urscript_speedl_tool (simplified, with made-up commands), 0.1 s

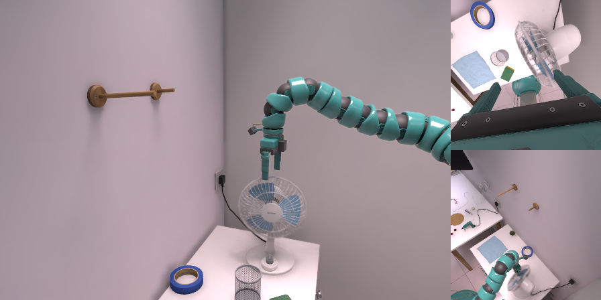R 158 319 933, 0 100 0, 48 0 88, 110. Camera 1508, 0 25 97, 100 0 0

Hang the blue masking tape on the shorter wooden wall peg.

speedl(in_tool([0.005, -0.004, -0.004, 0.00, 0.01, 0.01]), a=5)
rq_move(0)
